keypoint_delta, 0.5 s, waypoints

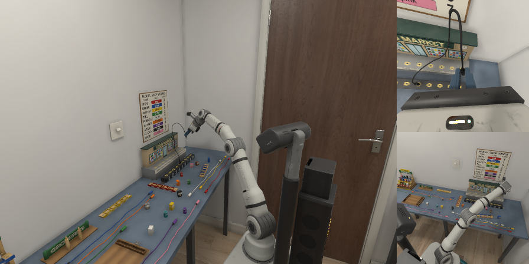R -93 418 1432, -60 71 37, 27 -25 93, 11. Base. Camera 622, 0 27 96, 100 1 0

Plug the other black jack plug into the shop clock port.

R467572501471471492470486473 B500500500
